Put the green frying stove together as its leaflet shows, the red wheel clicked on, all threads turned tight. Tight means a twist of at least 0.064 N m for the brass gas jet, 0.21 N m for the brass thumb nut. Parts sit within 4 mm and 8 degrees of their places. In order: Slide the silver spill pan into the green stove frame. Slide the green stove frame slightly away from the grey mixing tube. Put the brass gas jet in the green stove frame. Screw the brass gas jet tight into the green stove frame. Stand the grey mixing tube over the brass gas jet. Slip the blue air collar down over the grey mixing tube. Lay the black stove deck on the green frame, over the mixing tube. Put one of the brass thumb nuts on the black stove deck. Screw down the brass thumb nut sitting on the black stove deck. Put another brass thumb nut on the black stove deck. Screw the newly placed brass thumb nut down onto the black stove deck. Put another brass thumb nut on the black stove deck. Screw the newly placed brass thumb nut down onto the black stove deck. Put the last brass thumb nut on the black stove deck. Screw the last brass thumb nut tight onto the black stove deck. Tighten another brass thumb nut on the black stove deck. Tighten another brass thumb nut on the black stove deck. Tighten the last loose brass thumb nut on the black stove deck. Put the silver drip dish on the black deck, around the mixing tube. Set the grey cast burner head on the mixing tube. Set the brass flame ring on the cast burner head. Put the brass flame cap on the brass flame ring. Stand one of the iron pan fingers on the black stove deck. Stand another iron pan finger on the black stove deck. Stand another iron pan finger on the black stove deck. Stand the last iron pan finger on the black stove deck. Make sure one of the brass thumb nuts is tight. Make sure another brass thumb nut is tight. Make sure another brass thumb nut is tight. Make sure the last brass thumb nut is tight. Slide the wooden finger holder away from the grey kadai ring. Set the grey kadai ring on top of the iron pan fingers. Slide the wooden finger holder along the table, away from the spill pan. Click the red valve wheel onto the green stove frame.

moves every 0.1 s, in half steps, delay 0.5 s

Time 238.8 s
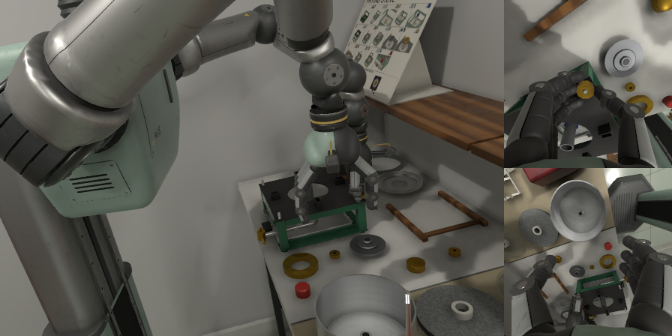C523 R525590403500600500400500508099t500441645i523558647m500558647r477558647e513481338 L553633489500600500459500409022t500517645i523487645m500477647r477487645e507519530

L498498502500496500500t500501500m500499500
L498498502500494498500i500499500r500499500
L498498502500488498500i500498500m500498500r500498500
L498498502500458500500t500501500
L498498500500426500500t500502500i500496500m500496500r500496500
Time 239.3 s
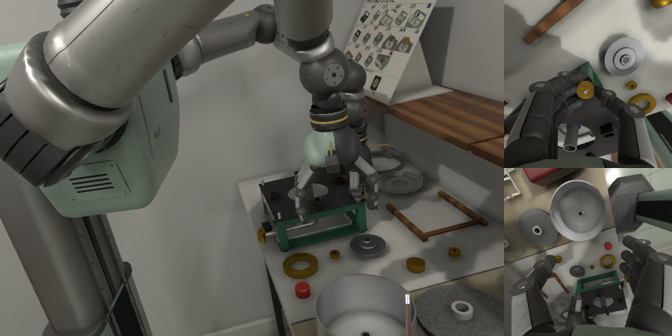C523 R525590403500600500400500508099t500441645i523558647m500558647r477558647e513481339 L553633489500600500458500409022t500517645i523487645m500477647r477487645e507519530

L500498500500412500500t500508500i500492501m500494500r500492501
L500500498500408500500t500508499i500492501m500496499r500492501
L498498498500408500500t500508499i500493501m500499499r500493501
L498498498500414500500t500503500m500502500
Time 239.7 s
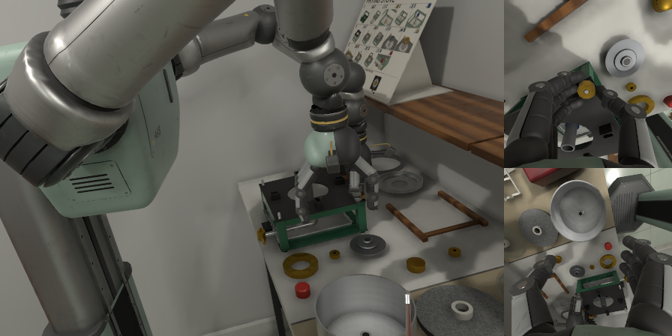C523 R525590403500600501400500508099t500441645i523558647m500558647r477558647e513481339 L553633490500600500468500405026t500520645i523486645m500476647r477486645e506520531

L498498498500446500500t500500501i500497501r500497501
Lt500498500m500503500
hold
hold
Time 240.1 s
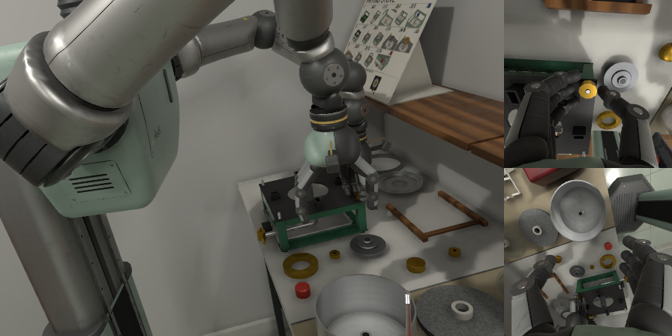C523 R525590403500600500400500508099t500441645i523558647m500558647r477558647e513481339 L553634490500600500533500406037t500526645i523479646m500471647r477479646e505524533

L498498498500498500500
L498496498500496500500
L496496498500494498500
L496498496500490498500
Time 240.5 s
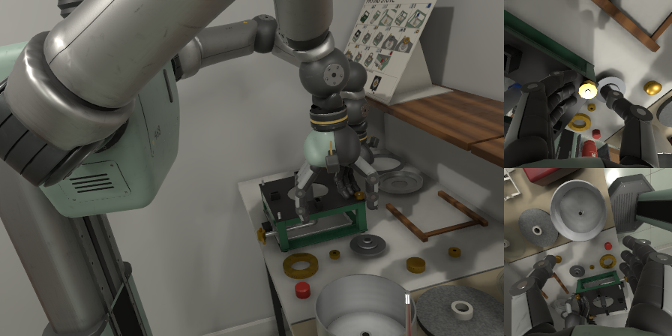C523 R525590403500600501400500508099t500441645i523558647m500558647r477558647e513481338 L553633490500600500562500421036t500527645i523475647m500474647r477475647e505525533

L498498498500470500500
L498498498500448500500
L498498498500436500500e506502496
L498498498500438500500
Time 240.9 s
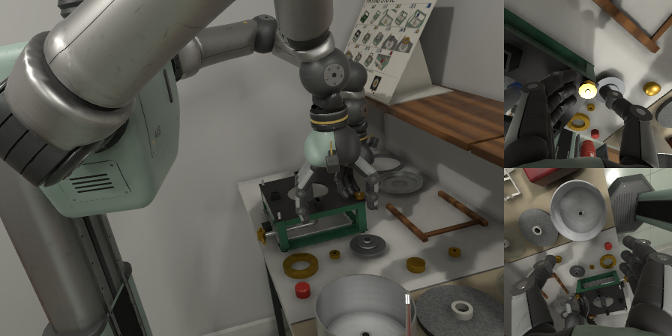C523 R525590403500600501400500508099t500441645i523558647m500558647r477558647e513481338 L553633490500600500564500423034t500527645i523475647m500475647r477475647e504525533

L500498498500462500500
L498498498
hold
hold
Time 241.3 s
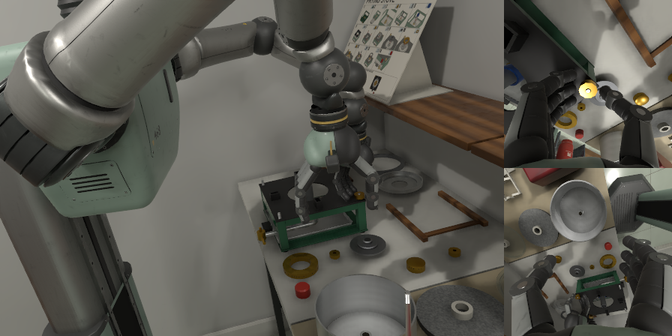C523 R525590403500600500400500508099t500441645i523558647m500558647r477558647e513480338 L552633490500600500586500449034t500527645i523475647m500475647r477475647e504526533

L498498500500504500500t500499500i500502500m500502500r500502500
L500498500t500495500i500505500m500505500r500505500
L502498500500504500500m500505500
L500498498500506500500i500505500m500505500r500505500
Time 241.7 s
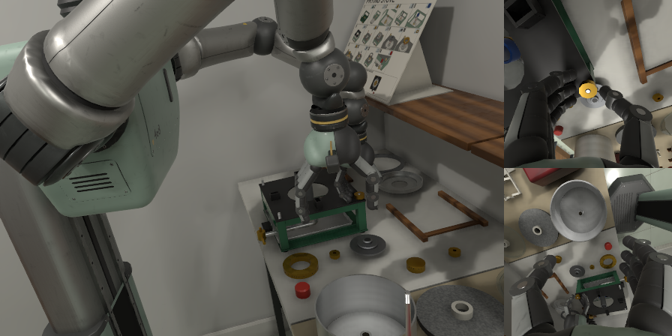C523 R525590403500600500400500508099t500441645i523558647m500558647r477558647e513480339 L553633490500600500593500465034t500527645i523475647m500475647r477475647e504527533

L500498496500510500500t500495500i500505500m500501500r500505500
L500498496502520498500t500495500i500505500r500505500
L498498496502546498500
L496498496500572500500t500498499i500501499m500504499r500501499
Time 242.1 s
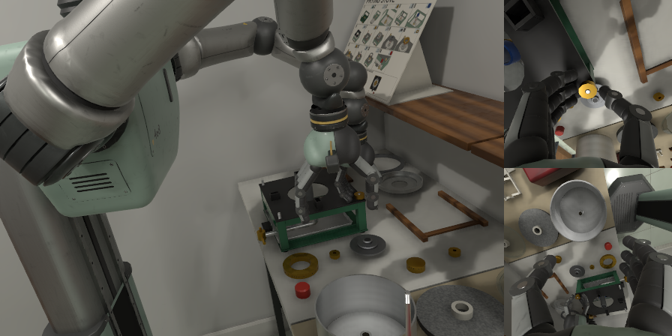C523 R525590403500600500400500508099t500441645i523558647m500558647r477558647e513480339 L553633490500600500593500462029t500524645i523478647m500478647r477479647e504527533

L496498498500582500500t500494498i500502499m500507499r500502499
L496498498500584500500t500490496i500504498m500509498r500504498
L496498496500586500500t500489496
L496498496502580500500t500488496i500505499m500510497r500505499
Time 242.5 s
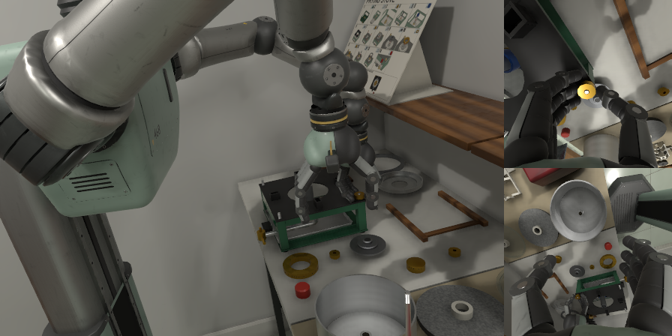C523 R525590403500600500400500508099t500441645i523558647m500558647r477558647e513480339 L553633490500600500583500445025t500520645i523484647m500477647r477484647e505526533

L496498498502550500500e508490493
L496498500500518500500m500512497
Lt500491497
Lt500492497m500510497
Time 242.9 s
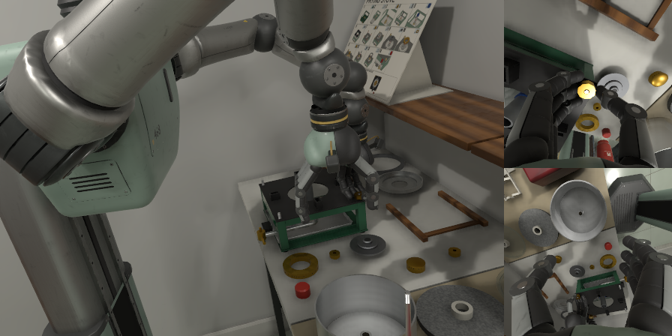C523 R525590403500600501400500508099t500441645i523558647m500558647r477558647e513480339 L553633490500600500535500406023t500518644i523487645m500478647r477487645e505524532

Lt500494498m500507498
Lt500498499m500502499
Lt500500499i500499500m500499500r500499500
Lt500501500
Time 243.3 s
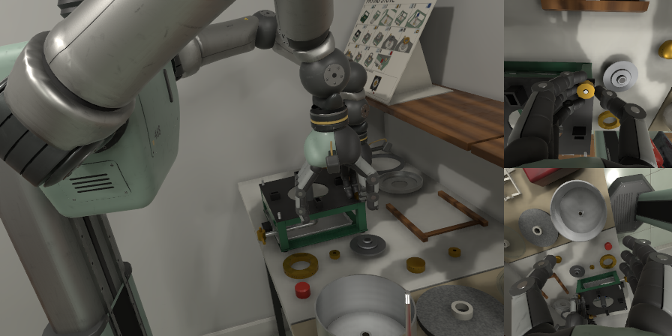C523 R525590403500600501400500508099t500441645i523558647m500558647r477558647e513481339 L553633490500600500513500401022t500518644i523490645m500478647r477490645e506523532

Li500498500m500499500r500498500
Li500498500m500498500r500498500
L498498498t500502500i500496500m500496500r500496500
Lt500507500i500490501m500493500r500490501
Lt500510500i500487502r500487502
Lt500508500m500495500
Lt500504500i500493501m500496499r500493501
Lr500496500
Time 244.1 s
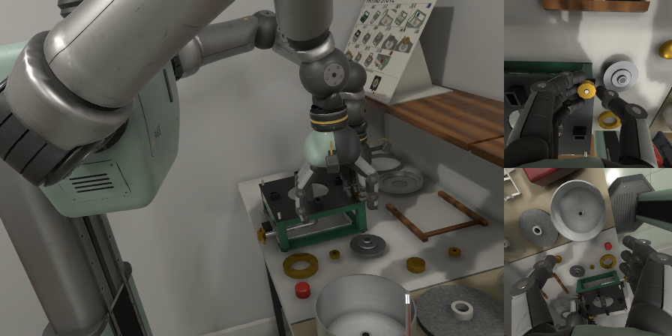C523 R525590403500600500400500508099t500441645i523558647m500558647r477558647e513480339 L553633490500600500513500401026t500520645i523488645m500476647r477488645e505523532

Li500498500m500500499
Lm500502500
L498498500m500503500
L498498502m500504500
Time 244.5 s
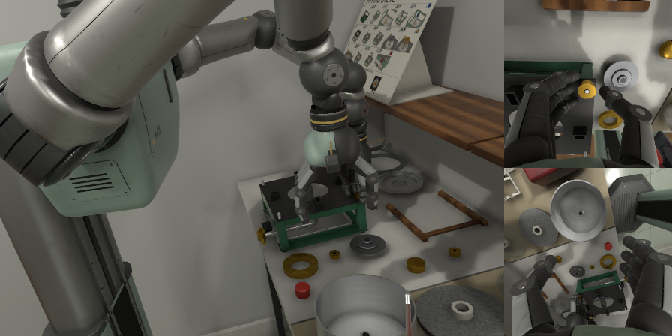C523 R525590403500600500400500508099t500441645i523558647m500558647r477558647e513481339 L553633490500600500513500401040t500528645i523476646m500470647r477477646e505523532

L496494504
L496472502
L498454498
L498464496
hold
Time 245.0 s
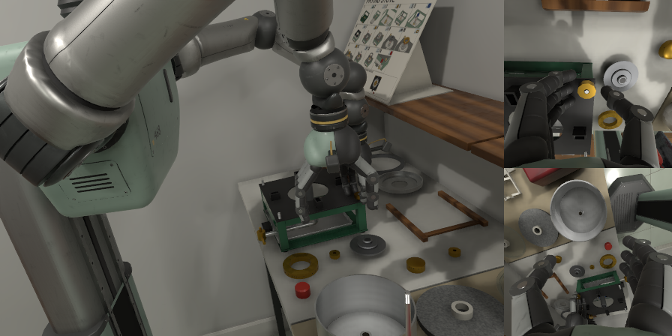C523 R525590403500600501400500508099t500441645i523558647m500558647r477558647e513481338 L553634490500600500513500401040t500529645i523474646m500471646r477474646e505523532

L498496498
hold
Li500499500
Lt500506502i500489502m500494502r500488503
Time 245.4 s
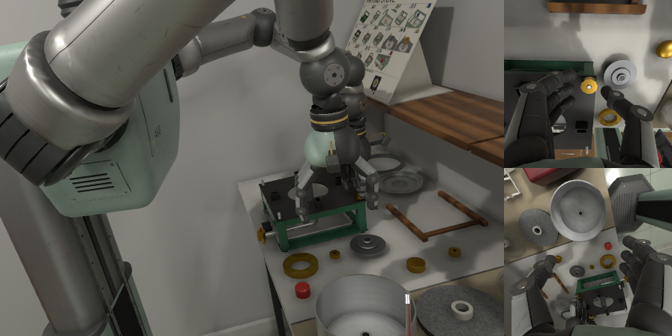C523 R525590403500600500400500508099t500441645i523558647m500558647r477558647e513480338 L553627491500600500513500401038t500529645i523474646m500473646r477474646e504520534

Lt500522505i500467503m500479505r500465503
Lt500538503i500438492m500467503r500445495
Lt500539499i500442487m500460498r500438483
Lt500532496i500460485m500470496r500454480
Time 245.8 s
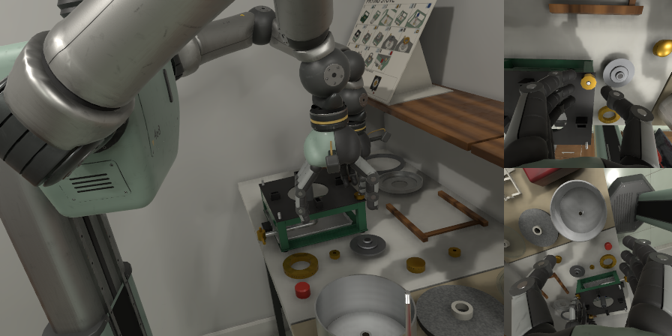C523 R525590403500600500400500508099t500441645i523558647m500558647r477558647e513481338 L553627491500600500513500401038t500529645i523474646m500473646r477474646e504520533

Lt500518495i500484491r500475485
Lt500510497i500487490
Lt500504498r500496496
L502498496t500500499m500501500r500495496
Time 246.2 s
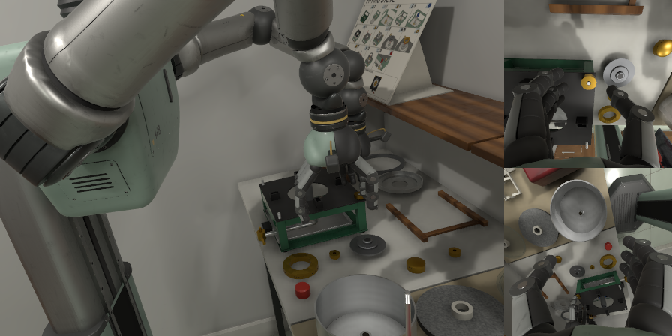C523 R525590403500600500400500508099t500441645i523558647m500558647r477558647e513481338 L553627491500600500513500401084t500551650i523432648m500450651r477434648e504520533

L529494480508494495500t500495500m500505500
L558494462515486489500t500492500m500508500
L574508441517480485500t500490499m500510499
L581526424517476481500t500490499m500510499e571516395
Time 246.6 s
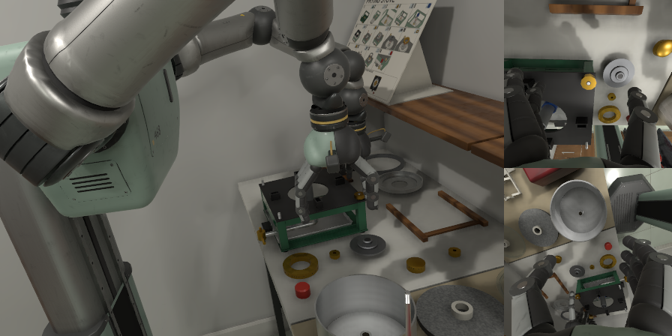C523 R525590403500600500400500508099t500441645i523558647m500558647r477558647e513481338 L553627491500600500513500401126t500574646i523403634m500426647r477403634e504520533

L581538418514476477500t500492499m500510499
L577542417514474475500t500493500m500510500
L572544415512472473500t500494500m500511500
L570546415512474471500t500494500m500512500
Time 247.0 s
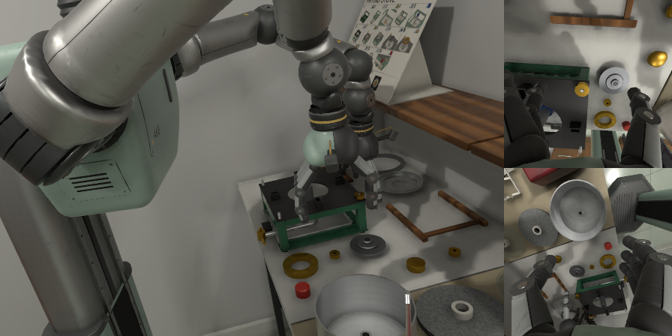C523 R525590404500600500400500508099t500441645i523558647m500558647r477558647e513481338 L562627486505600507520506402119t500569646i523398630m500433647r477399631e513520522

L569552419512474469500t500493500m500512500
L561556428510472471500t500492500m500512500
L543558447509476477500t500492500m500512500
L526558470505484484500t500491500m500512500
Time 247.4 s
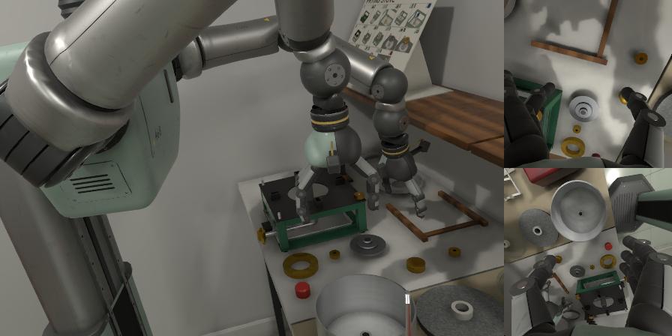C523 R525590403500600501400500508099t500441645i523558647m500558647r477558647e513481339 L580635468518596521540512409097t500560645i523398630m500445646r477399630e526528496

L511536489503492490500t500491499m500512500
L500512500t500491499m500505500
L498500504500500498500t500491500m500505500
Lt500491500m500504500
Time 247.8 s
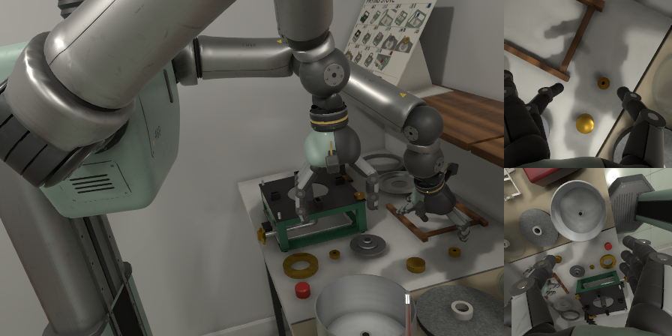C523 R525590403500600501400500508099t500441645i523558647m500558647r477558647e513481339 L595647452531589533560509421076t500553645i523398630m500459646r477399630e527544467

L496498502t500490500
Lt500488500m500502500
Lt500497500m500505499r500499499
Lm500501500
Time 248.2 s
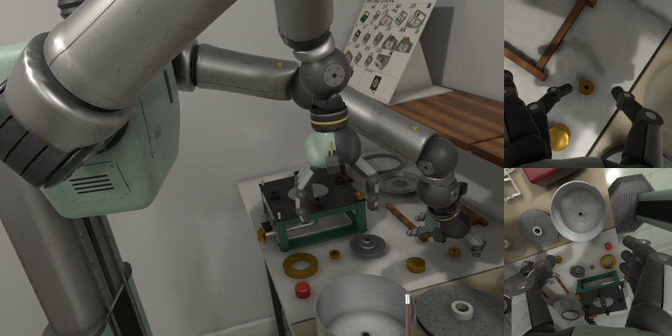C523 R525590403500600501400500508099t500441645i523558647m500558647r477558647e513480339 L598654449534586537565507424056t500543645i523398630m500470647r477399630e525550460

Lt500499500m500499500
Lt500499500m500499500
Lt500494499i500502501m500507498r500499499
Lt500498500i500499500m500499500r500498498
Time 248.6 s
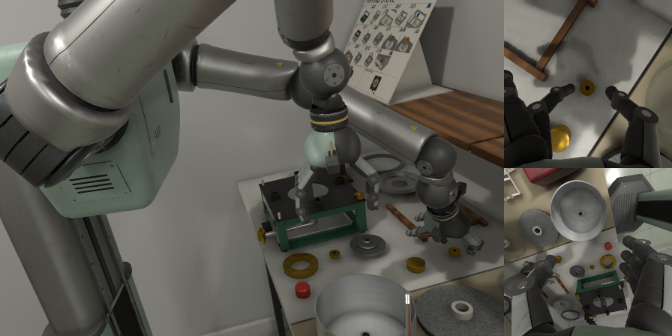C523 R525590403500600501400500508099t500441645i523558647m500558647r477558647e513481339 L598654449534586537565507424044t500535645i523398630m500473647r477399630e525549460

Lt500499500m500500501
Lt500498500m500496501r500497497
L496498504
hold
Lr500496497
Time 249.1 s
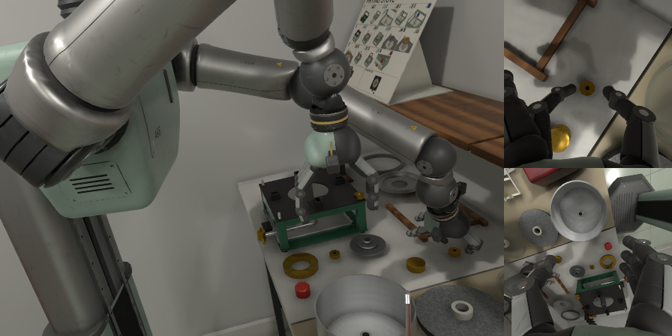C523 R525590403500600501400500508099t500441645i523558647m500558647r477558647e513481338 L598654449534586537565507424037t500531645i523399630m500477646r477400631e525549460

hold
Lr500497497
Lr500499499
L496504504
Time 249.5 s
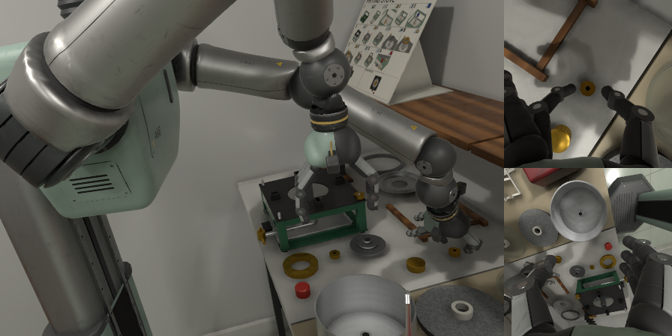C523 R525590403500600501400500508099t500441645i523558647m500558647r477558647e513481338 L598654450534586537565507424038t500529645i523397629m500474646r477400631e525549461

L498512506
L498526504
L496530502
L496518500
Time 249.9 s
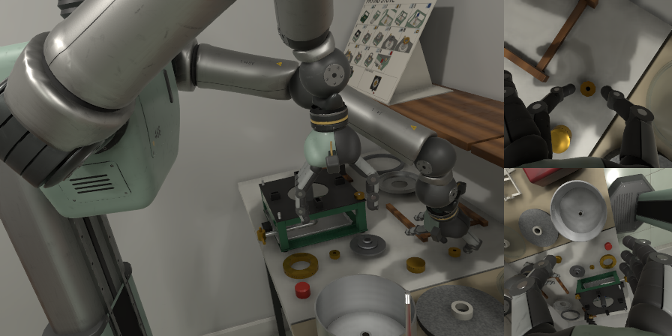C523 R525590403500600501400500508099t500441645i523558647m500558647r477558647e513481339 L598654450534586537565507424038t500529645i523397629m500473646r477397629e525549461

hold
hold
Lt500502501
Lt500500501m500502500
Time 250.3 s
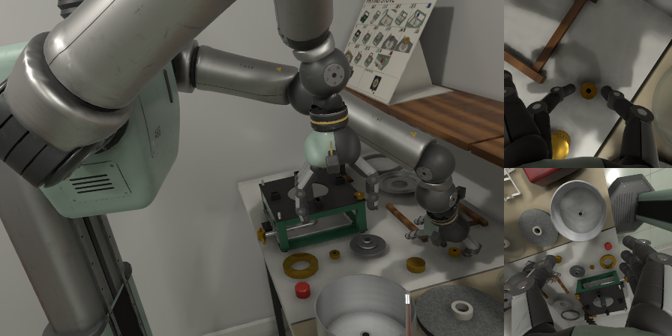C523 R525590403500600501400500508099t500441645i523558647m500558647r477558647e513481339 L598659451534586537565507424037t500528644i523397629m500473646r477397629e523554458

Lt500497501m500505500
hold
Lt500497501m500505500
Lt500496500m500505500
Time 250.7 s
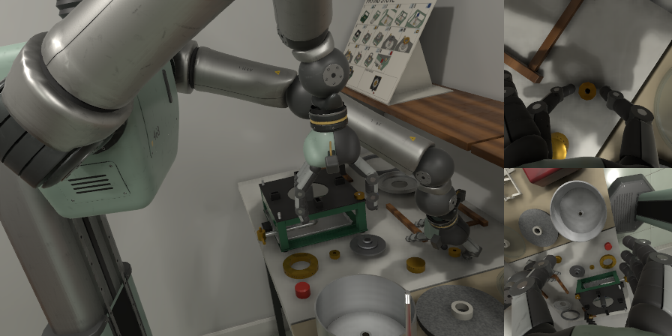C523 R525590403500600501400500508099t500441645i523558647m500558647r477558647e513481339 L598659450535586537565506424036t500527644i523397629m500473646r477397629e523554458

Lt500496500
Lt500496500m500503500
Lt500496500
Lt500499500
Lt500495499i500503502m500509497r500503503
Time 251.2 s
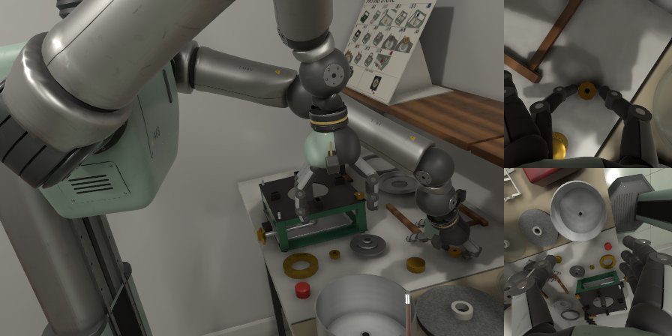C523 R525590403500600501400500508099t500441645i523558647m500558647r477558647e513481339 L599659450535586537565506424029t500525645i523397629m500478646r477397629e523554458

Lt500490497i500506505m500516494r500506505
Lt500487495i500506505m500519492r500506505
Lt500487496i500506505r500506505
Lt500487496i500506505m500516494r500506505
Li500507505r500506505
Li500507504r500507505
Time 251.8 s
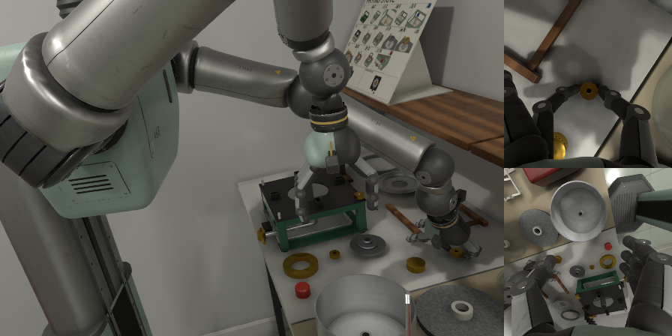C523 R525590403500600501400500508099t500441645i523558647m500558647r477558647e513481339 L599659450535586537565506424024t500524645i523399630m500482646r477398630e523554458

Li500507504m500517494
L492494507498496500500i500507504
L491468509492486495500i500507504r500503502
L489438511483472489500i500507504m500516494r500504502
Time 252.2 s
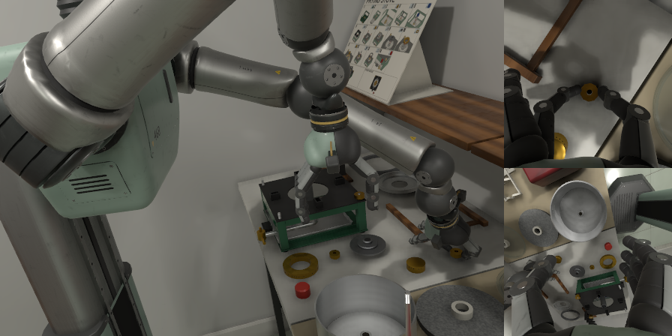C523 R525590403500600501400500508099t500441645i523558647m500558647r477558647e513481339 L599659450535586537565506424022t500523644i523406636m500483646r477405635e523554458

L475426520473454482500t500490497i500507504m500515494
L462430531462440478500t500491497m500514494
L453438539460436477500t500490497m500516494r500503502
L445446546460434479500t500489496m500517493r500504502
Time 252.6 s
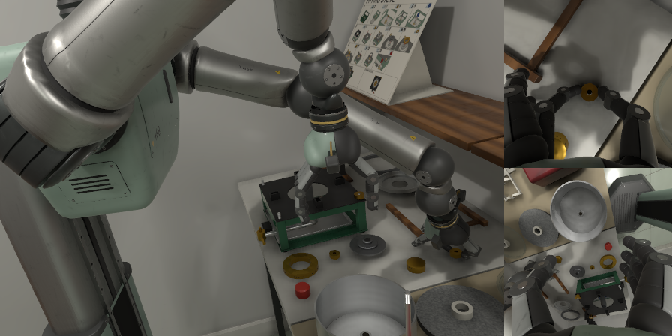C523 R525590403500600501400500508099t500441645i523558647m500558647r477558647e513481339 L598658451535587536567504426022t500522644i523414641m500483646r477411640e525551463

L437452550459432481500
L434456555459430483500r500502501e461488613
L430460557459432485500r500502501e451492608
L426462559459432487500
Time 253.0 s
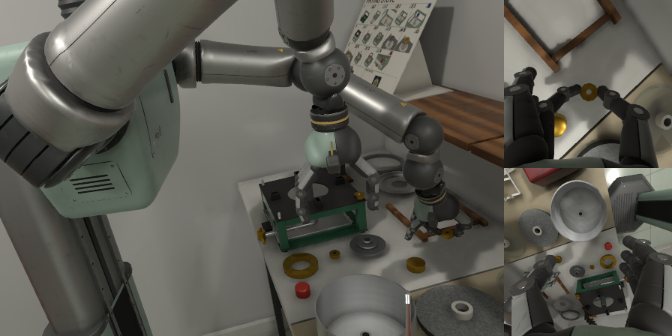C523 R525590403500600501400500508099t500441645i523558647m500558647r477558647e513481338 L592644455535589529588479457022t500522644i523421645m500483646r477415642e526542488

L422466561459430489500
L422468561459430491500
L420470562459430493500
L420472562460432495500
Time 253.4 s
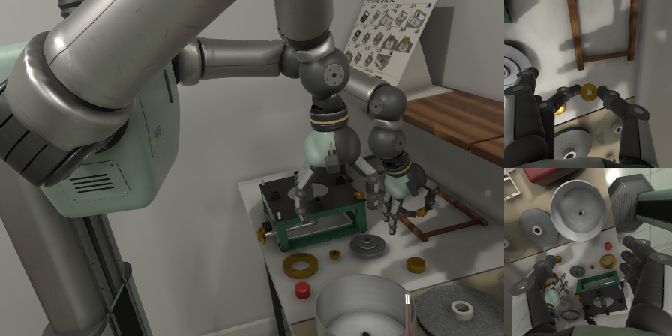C523 R525590403500600501400500508099t500441645i523558647m500558647r477558647e513480339 L579634466536591520591461514022t500522644i523422645m500483646r477419644e517539514

L420472563460432497500
L418472564460432499500
L418474562460430499500
L418476564460430501500
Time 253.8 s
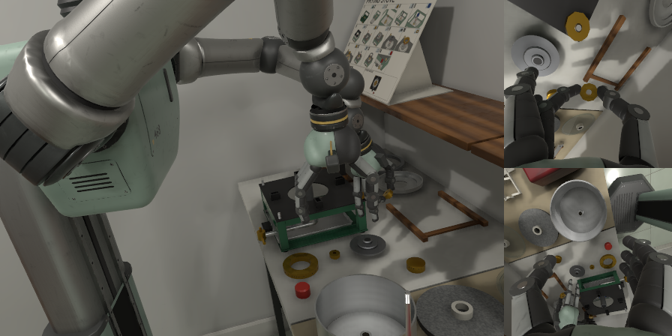C523 R525590403500600501400500508099t500441645i523558647m500558647r477558647e513480339 L562627480537592511564466569022t500522644i523422645m500483646r477420645e499538536

L416478564460432503500
L416478564460430505500
L418478564460430507500
L420480563460432507500e360456499
